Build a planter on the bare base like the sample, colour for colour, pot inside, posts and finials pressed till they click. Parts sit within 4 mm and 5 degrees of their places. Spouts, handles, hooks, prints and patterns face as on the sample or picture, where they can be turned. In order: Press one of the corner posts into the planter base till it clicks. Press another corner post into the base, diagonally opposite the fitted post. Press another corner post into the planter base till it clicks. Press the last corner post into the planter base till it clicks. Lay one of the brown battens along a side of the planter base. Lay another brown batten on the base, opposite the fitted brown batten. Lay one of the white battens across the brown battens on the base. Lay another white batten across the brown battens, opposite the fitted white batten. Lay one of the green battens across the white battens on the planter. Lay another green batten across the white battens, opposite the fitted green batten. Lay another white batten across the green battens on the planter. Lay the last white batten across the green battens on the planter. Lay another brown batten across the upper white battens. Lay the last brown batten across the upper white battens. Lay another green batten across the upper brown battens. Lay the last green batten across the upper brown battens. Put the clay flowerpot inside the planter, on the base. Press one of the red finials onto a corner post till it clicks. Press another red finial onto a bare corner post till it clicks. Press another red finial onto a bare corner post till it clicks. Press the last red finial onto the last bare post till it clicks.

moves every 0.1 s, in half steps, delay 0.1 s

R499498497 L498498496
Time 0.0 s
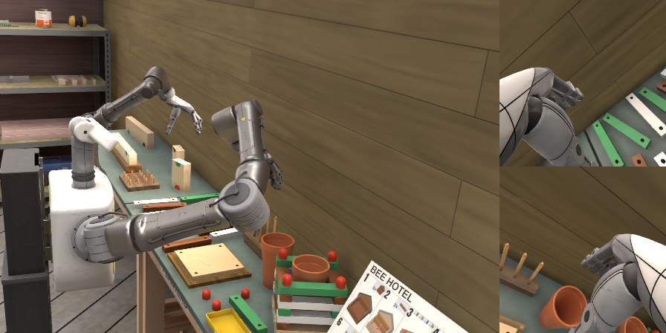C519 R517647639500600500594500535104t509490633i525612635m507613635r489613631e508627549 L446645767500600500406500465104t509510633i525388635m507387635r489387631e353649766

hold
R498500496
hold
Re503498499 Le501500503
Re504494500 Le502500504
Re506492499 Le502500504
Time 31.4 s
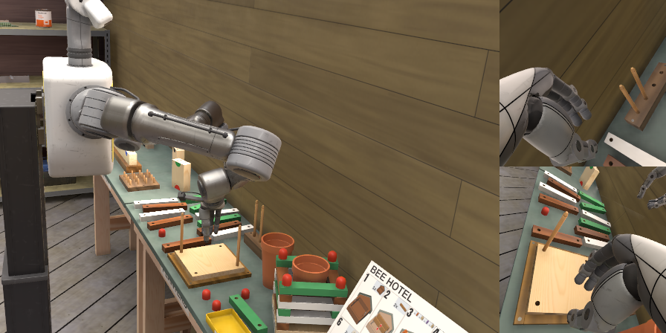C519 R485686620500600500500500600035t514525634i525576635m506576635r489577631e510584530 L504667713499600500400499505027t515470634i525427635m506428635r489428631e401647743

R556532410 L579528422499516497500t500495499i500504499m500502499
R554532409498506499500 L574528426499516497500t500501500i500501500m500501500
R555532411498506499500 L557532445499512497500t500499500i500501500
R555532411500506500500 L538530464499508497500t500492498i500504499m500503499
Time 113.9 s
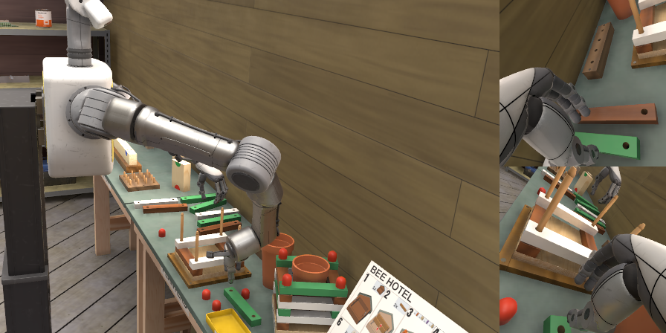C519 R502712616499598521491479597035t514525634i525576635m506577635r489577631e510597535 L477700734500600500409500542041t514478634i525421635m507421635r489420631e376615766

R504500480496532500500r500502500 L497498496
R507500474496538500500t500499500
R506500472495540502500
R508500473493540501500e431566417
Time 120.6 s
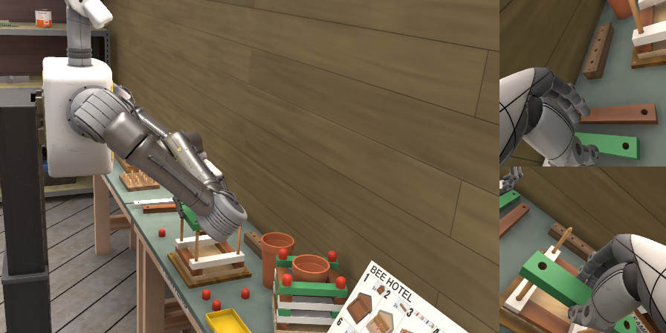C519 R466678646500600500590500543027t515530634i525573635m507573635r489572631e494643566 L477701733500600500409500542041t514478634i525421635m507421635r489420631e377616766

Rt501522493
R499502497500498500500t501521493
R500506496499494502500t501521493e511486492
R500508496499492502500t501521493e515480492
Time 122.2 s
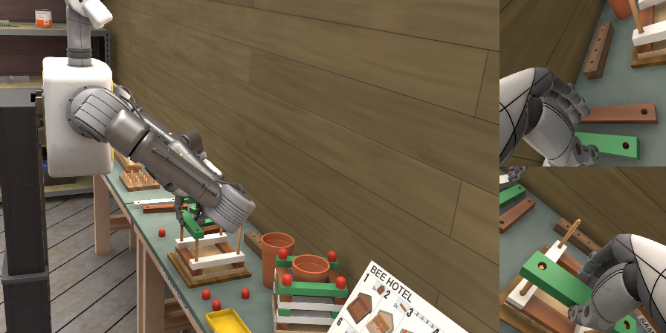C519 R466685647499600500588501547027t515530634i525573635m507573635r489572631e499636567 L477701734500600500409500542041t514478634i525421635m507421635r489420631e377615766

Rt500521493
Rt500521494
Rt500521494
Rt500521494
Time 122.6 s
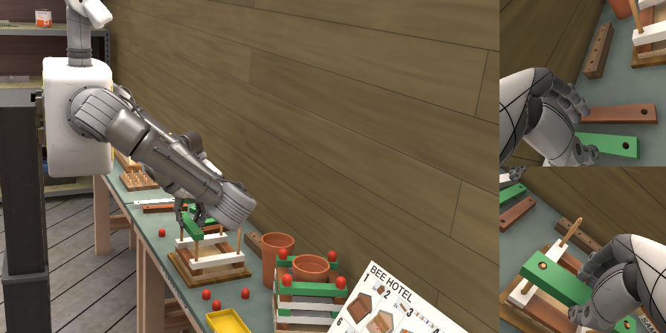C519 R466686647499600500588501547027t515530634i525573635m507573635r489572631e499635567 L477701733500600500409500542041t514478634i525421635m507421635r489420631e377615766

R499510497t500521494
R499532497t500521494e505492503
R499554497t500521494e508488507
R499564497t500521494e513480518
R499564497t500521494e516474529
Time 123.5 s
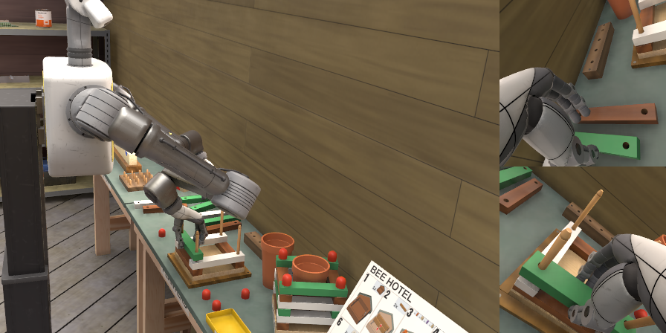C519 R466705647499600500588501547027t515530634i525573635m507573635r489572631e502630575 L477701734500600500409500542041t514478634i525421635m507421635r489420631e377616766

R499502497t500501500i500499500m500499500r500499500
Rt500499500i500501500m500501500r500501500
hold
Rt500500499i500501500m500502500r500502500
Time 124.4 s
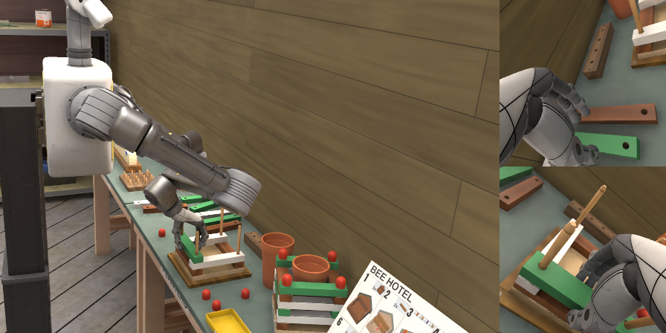C519 R466706647499600500588501547041t514522634i525580635m507579635r489579632e502629575 L477701733500600500409500542041t514478634i525421635m507421635r489420631e377615766

hold
hold
R497470496 L491504525503508499500
R497440496 L484512555504520497500
R499412497e533430527 L478518583506530497500
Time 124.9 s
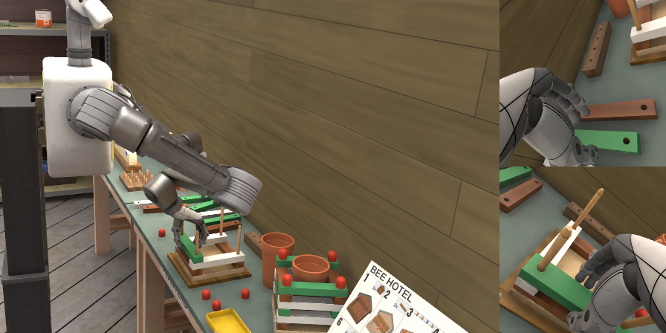C519 R466700646499600500588501547041t514522634i525580635m507579635r489580632e504626576 L475702739501600501412500548041t514478634i525421635m507421635r489420631e378611767

R502400496500498500500e537414529 L473520601509534496500
R512394482500492500500 L471522612510536494500
R524404460500482500500 L471522609507538495500
R540442435500472500500 L471520605506540494500
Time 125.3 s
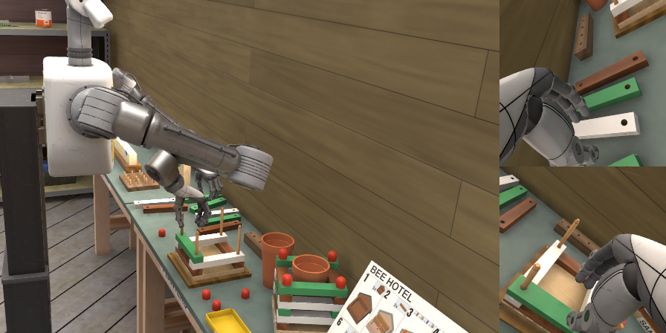C519 R468680643500600500586500552041t514522634i525579635m507579635r489580632e512608576 L470707762506600506427500568041t514478634i525421635m507421635r489420631e381604769

R552484417500464500500e521426359 L468520605506540494500
R558518406500460500500e504440336 L469524608507540492500
R559532403500460500500 L471524605507538492500
R560538405500460500500 L476528582506530494500
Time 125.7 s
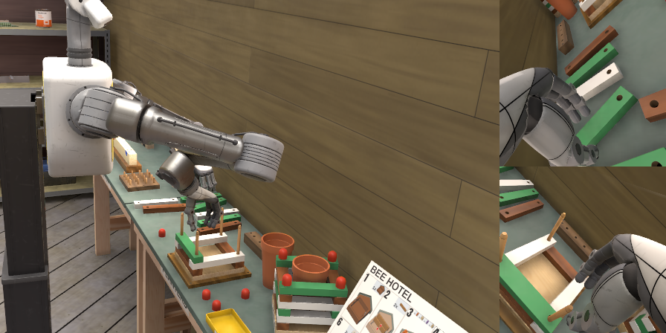C519 R479681626500600500569500573041t514522634i525580635m507579635r489580632e514595546 L465712784514599507448501585041t514478634i525421635m507421635r489420631e386615765

R559538407499460502500e469436367 L483532557504520497500
R558538406499460502500e456456376 L490522527504510500500
R559540404502460501500e451466385 L494508506504504502500
R560542403502460501500e455470410 L496498498
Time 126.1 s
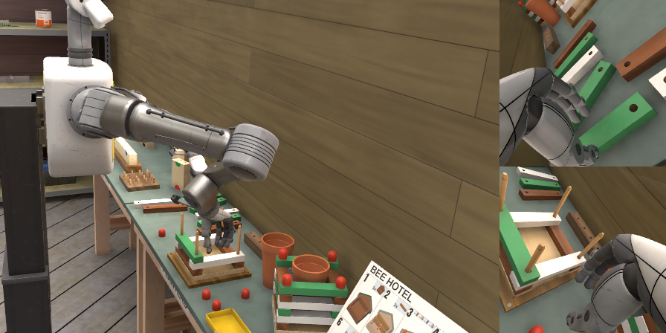C519 R492689608500600499545501589041t514522634i525580635m507579635r489580632e505585521 L463717792516598507456501590041t514478634i525421635m507421635r489420631e393620762

R559540404502460501500e475462450
R560540410502460501500e497450494
R562538415501462498500
R552530428501470498500
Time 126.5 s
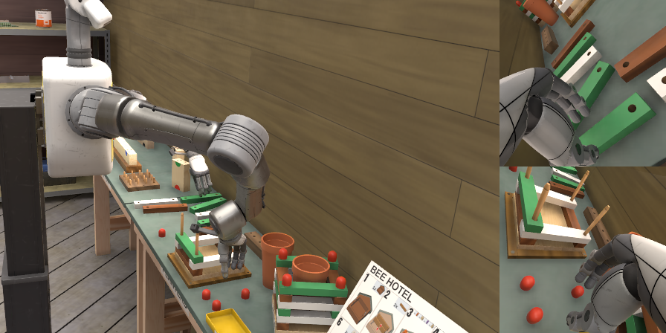C519 R504697589500600501519499598041t514522634i525580635m507579635r489580632e503576516 L463716792516598508456500590041t514478634i525421635m507421635r489420631e394620762

R534522446500478500500
R517510468497486501500
hold
hold
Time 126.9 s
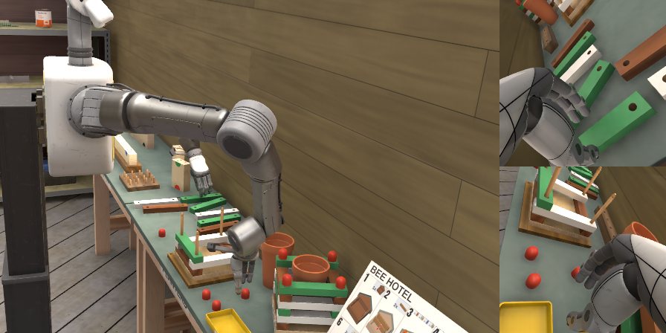C519 R509700582500600500507500600041t514522634i525579635m507579635r489580632e506572521 L463716792516599508456500590041t514478634i525421635m507421635r489420631e394620762

hold
R498500499 L499514497
L498530499
L499536497
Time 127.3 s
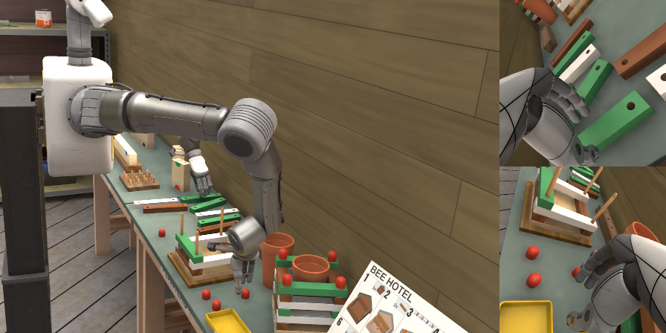C519 R508700582500600500507500600041t514522634i525579635m507579635r489580632e506572521 L463720792516599507457500590041t514478634i525421635m507421635r489420631e397623760

L498528499
L496518498
L496508498
hold
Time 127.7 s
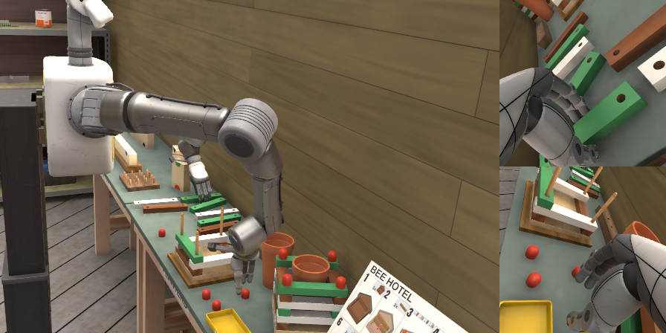C519 R509700582500600500507500600041t514522634i525579635m507579635r489580632e506572522 L463724792516599507457500590041t514478634i525421635m507421635r489420631e401626757

hold
hold
Lt501497500i500503500m500503500r500504500
Lt501495500i500505500m500505500r500505500
Lr500505500
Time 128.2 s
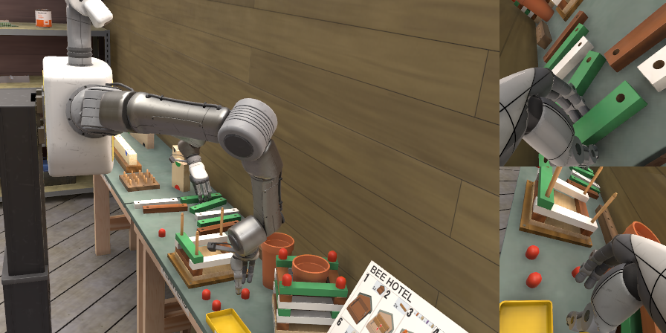C519 R509700582500600500508500600041t514522634i525579635m507579635r489580632e506572522 L463724792516599507457500590038t514476634i525422635m506423635r489422631e402626757

Lt501496500i500505500m500505500r500505500
Lt501496500i500505500m500505500r500505500
Lt500499500i500505500m500505500r500505500
Lt500501500i500505500m500499500r500501500
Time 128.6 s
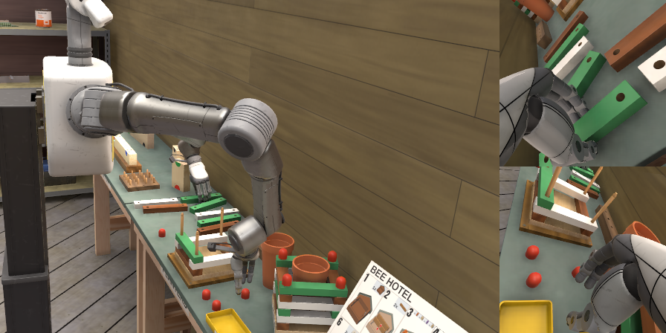C519 R509700582500600500508500600041t514522634i525579635m507579635r489580632e506572522 L463724792516599507456500590030t515473634i525427636m507428636r489428632e402626757

Lt501494499i500502499m500501499r500501500
Lt502485496i499505498m500503498r500502499
Lt502477494i499509497m500506498r500503499
Lt502477494i499511497m500506498r500504499
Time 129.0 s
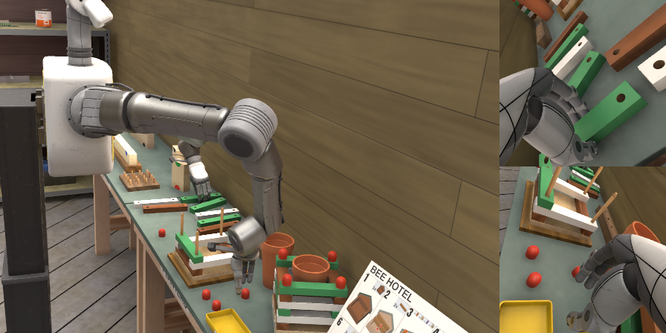C519 R509700582500600500508500600041t514522634i525579635m507579635r489580632e506572522 L463724792515599507456500590028t515472634i525428635m507428635r489429631e402626757

Lt502479494
Lt502479494m500507498
Lt502479494
Lt502479494
L497484496t502479494
L499458493t502479494
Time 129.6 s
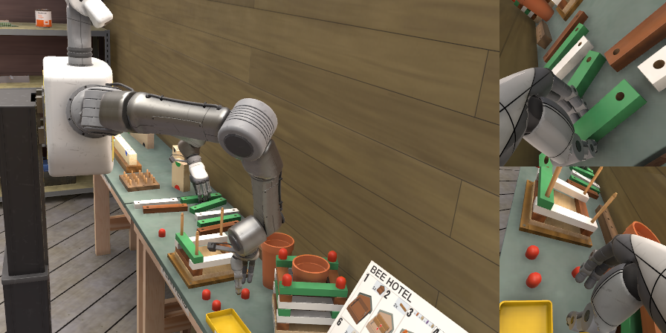C519 R509700582500600500508500600041t514522634i525579635m507579635r489580632e506572522 L463724792515599507456500590027t515471634i525428635m507428635r489429632e400626758

L505440473501508498500t502479494
L513438439501520498500t502479494e455454533
L520446408498532499500t501479494e479460523
L524450397497536501500t501479494
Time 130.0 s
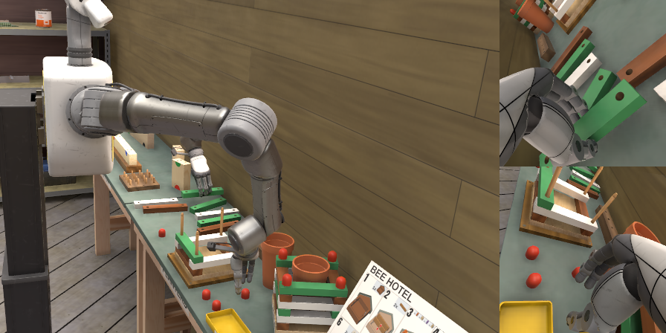C519 R508700582500600500508500600041t514522634i525579635m507579635r489580632e506572521 L465713782517598506468499595027t515471634i525428635m507428635r489429632e390617764

L527452394498536499500t501479494
L528454397500536500500t501479494
L527456396500536500500t501479494
L526456398498536499500t501479494e531486501
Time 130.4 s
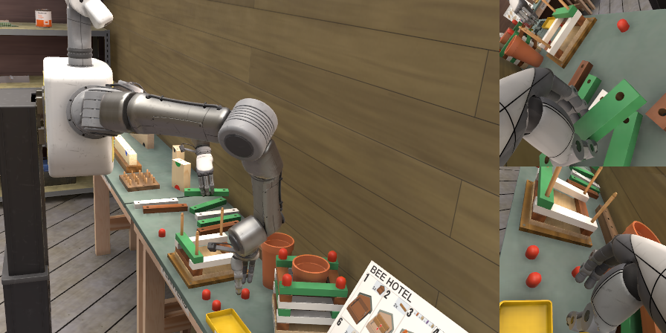C519 R509700582500600500508500600041t514522634i525579635m507579635r489580632e506572522 L471704761517598502493499600027t515471634i525428635m507428635r489429632e390612766

L527454396498536499500t501479494
L526454398497536501500t501479494
L526456398499536502500t501479494
L527456399500534500500t501479494
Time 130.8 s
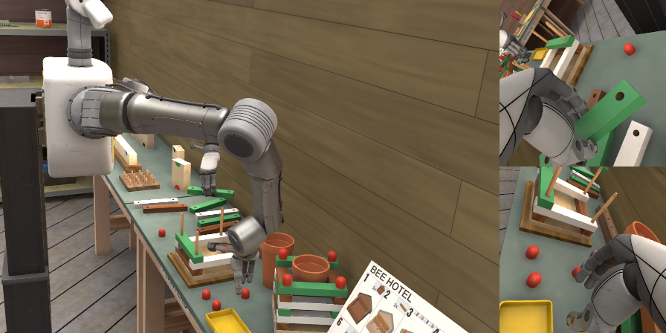C519 R509700582500600500508500600041t514522634i525579635m507579635r489580632e506572522 L477695740517598497518500598027t515471634i525428635m507428635r489429632e397610765

L527456399500534500500t501479494e559498487
L526456398497536501500t501479494e566496483
L526456398497536501500t501479494
L526456398500536500500t501479494
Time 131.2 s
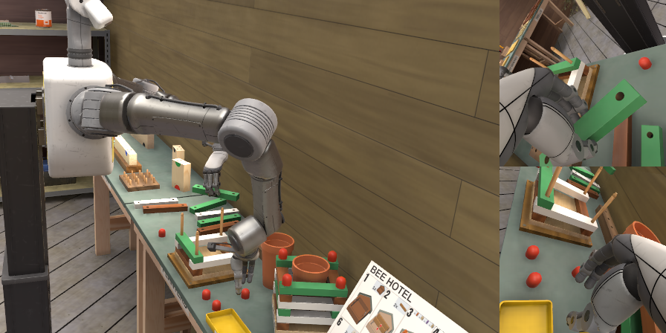C519 R509700582500600500508500600041t514522634i525579635m507579635r489580632e506572522 L482686719516598493542500591027t515471634i525428635m507428635r489429632e408609763

L526456398500536500500t501479494
L526454398500534500500t501479494
L525456400500534500500t501479494e584496459
L526456401500536500500t501479494e587494452
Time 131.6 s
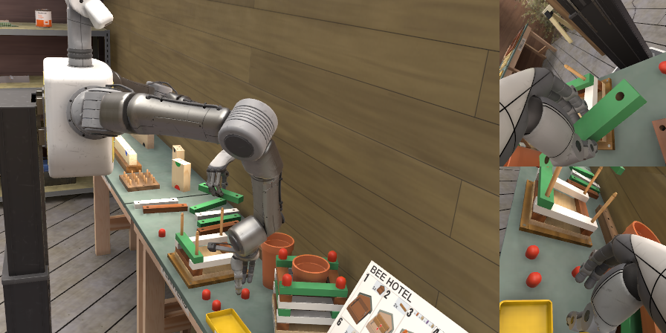C519 R509700582500600500508500600041t514522634i525579635m507579635r489580632e506572521 L488678698514598490563499578027t515471634i525428635m507428635r489429632e423609756

L527456399498536499500t501479494e589494444
L526456398497534501500t501479494e588494438
L525460400499534502500t501479494
L525468400500534500500t501479494
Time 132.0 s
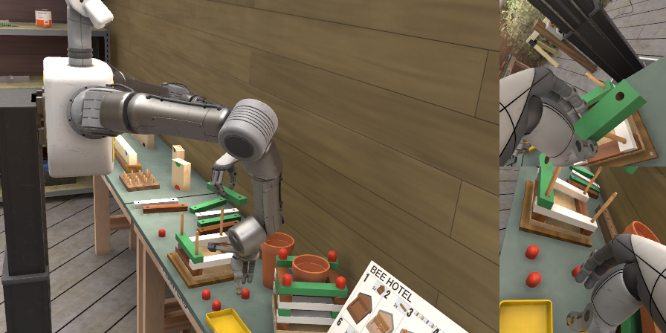C519 R509701582500600500508500600041t514522634i525579635m507579635r489580632e506572521 L494669677510599486581500559027t515471634i525428635m507428635r489429632e441607744

L521490411500530500500t501479494
L516524433500524500500t501479494
L509548462498514499500t501479494
L502552483499506497500t501479494
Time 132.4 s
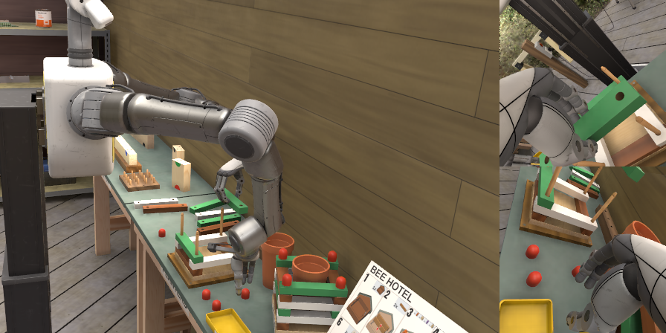C519 R509701581500600500508500600041t514522634i525579635m507579635r489580632e506572521 L498673662507599485590500544027t515471634i525428635m507428635r489429632e452611731

L496538498t501479494
Lt501479494r500505498
L497504501t501479494
L498498499500500500500t501479494
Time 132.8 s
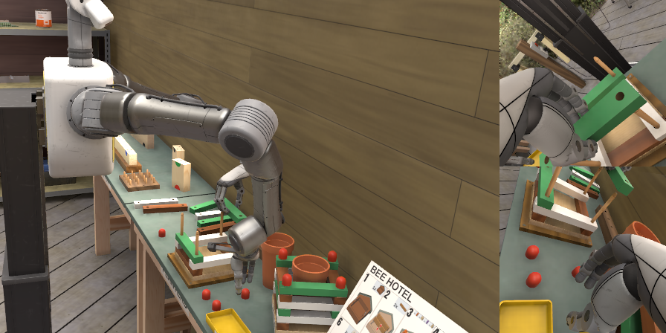C519 R509700582500600500507500600041t514522634i525579635m507579635r489580632e506572521 L498678662508598484590500544027t515471634i525428635m507428635r489429631e451614730

Lt501479494r500503499
Lt501479494m499506498
Lt501479494
L495498504t501479494
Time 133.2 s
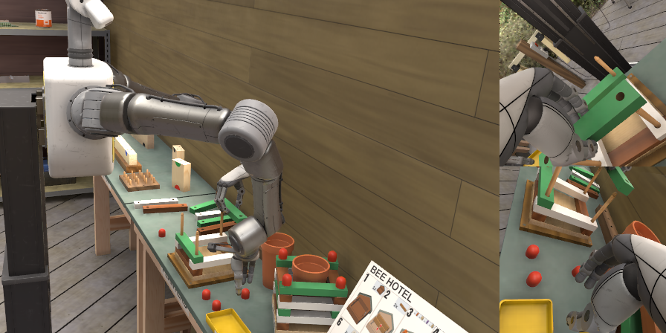C519 R509701582500600500508500600041t514522634i525579635m507579635r489580632e506572521 L498678662508598484590500544027t515471634i525428635m506428635r489429631e452614730

L494498506t501479494
Lt501479494
Lt501479494
L497498501t501479494
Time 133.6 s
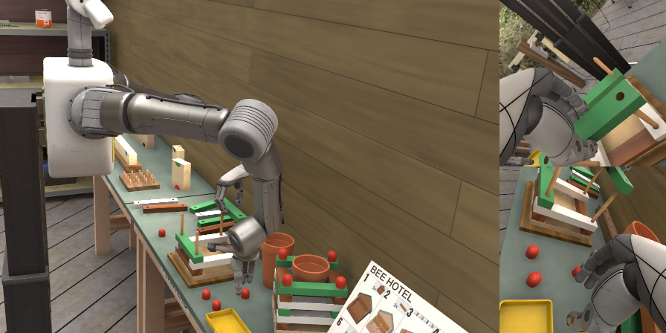C519 R509701582500600500508500600041t514522634i525579635m507579635r489580632e506572521 L498678662508598484590500544027t515471634i525428635m506428635r489429631e451614730

Lt501479494
Lt501479494
L499502502500504500500t501479494
L500510500500506500500t501479494
L501514498500506500500t501479494
L498516499t500479494e506504489
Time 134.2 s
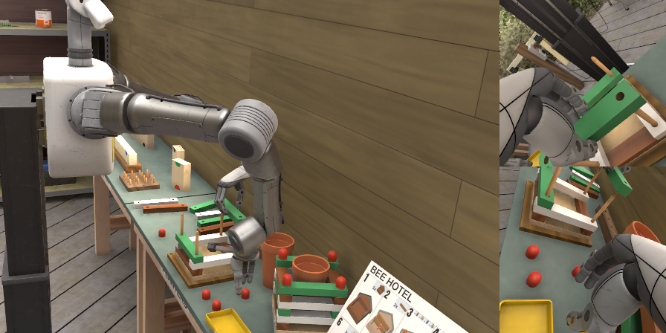C519 R509700582500600500508500600041t514522634i525579635m507579635r489580632e506572521 L498680662507598484591500541027t515471634i525428635m506428635r489429631e452614728

L497520501t500479494e505504491
L496524503t500479494
L497540501t500479494
L497556501t500480494
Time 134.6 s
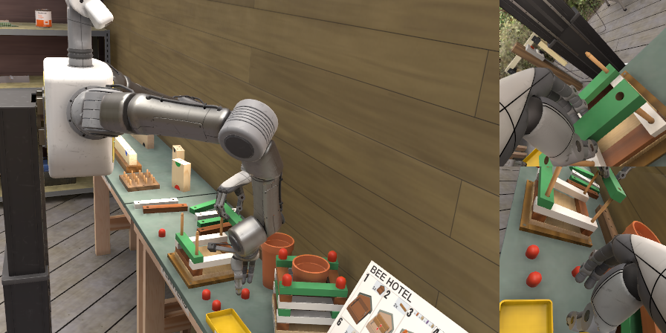C519 R509700582500600500508500600041t514522634i525579635m507579635r489580632e506572521 L498686662507599484591500540027t515471634i525428635m506428635r489429631e452616727

L497570501t500480494
L497572501t500479494
L497568501t500480494
L497556501t500480494
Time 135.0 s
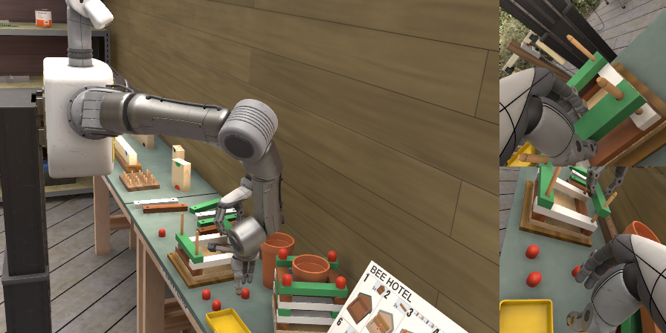C519 R509701582500600500508500600041t514522634i525579635m507579635r489580632e506572521 L498700662506599484591501540027t515471634i525428635m506428635r489429631e451624722

L496538503t500480494
L496520503t500483495i499509497r500503499
Lt500493498i500504499m500502499r500501500
L497500501t500501500i500499500m500499500r500499500
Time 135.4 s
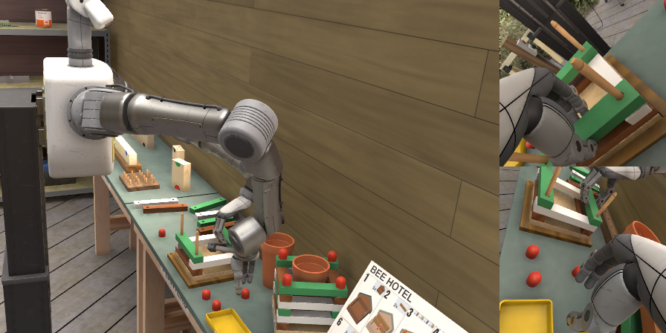C519 R509700582500600500508500600041t514522634i525579635m507579635r489580632e506572521 L498706662507599484591500540028t515472634i525428635m506428635r489429631e451627720

hold
Li500499500m500499500r500499500
Lt500501500i500499500m500499500r500499500
Lt500502500i500498500m500498500r500497500
Lt499505500i500495500m500495500r500493500
Lm500495500
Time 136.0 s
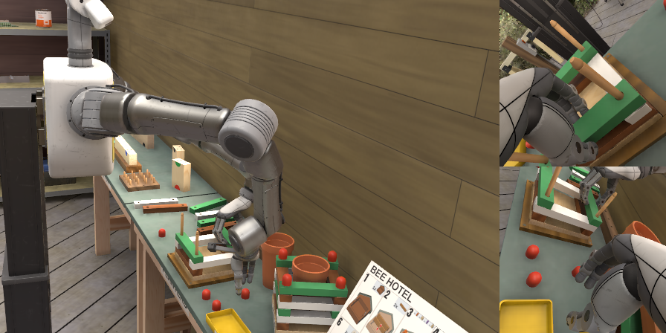C519 R509701582500600500508500600041t514522634i525579635m507579635r489580632e506572521 L498706662507599484591500540035t514475634i525424635m506425635r489424631e451627720

Lt500503500
hold
hold
L497470501t500498500i500501500m500501500r500501500e508480507
L497436501t500497500r500502500
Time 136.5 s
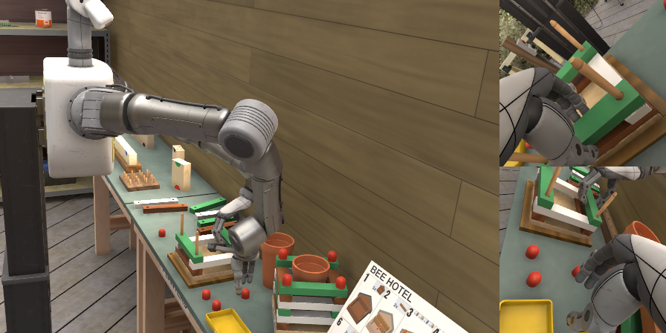C519 R509701582500600500508500600041t514522634i525579635m507579635r489580632e506572521 L498706662507599484591500540041t514478634i525421635m506421635r489420631e451626721

L497404501t501490499i499505500m500502500
L493390505500498500500t500499500i499500500m501500500
L481390522500492500500t500494499i500504500m500502500r500501500
L467404544502484501500t499504500i501499500m500501500e470452568
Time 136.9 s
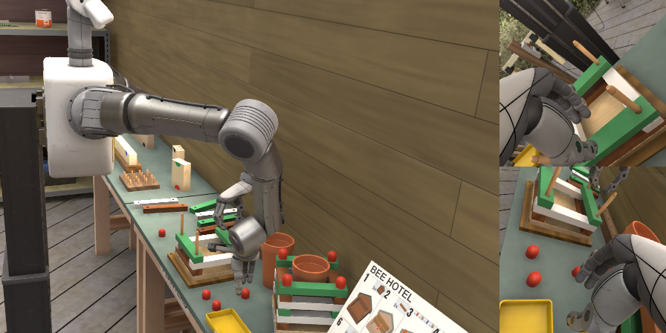C519 R509701582500600500508500600041t514522634i525579635m507579635r489580632e506572521 L498686662508598485591499541033t515472634i524424635m507422635r489422631e450616730

L449444570503474504500e444466583
L435482587503466504500t499504501e420482589
L425514596502462505500e404498585
L425524596503462504500e397500576
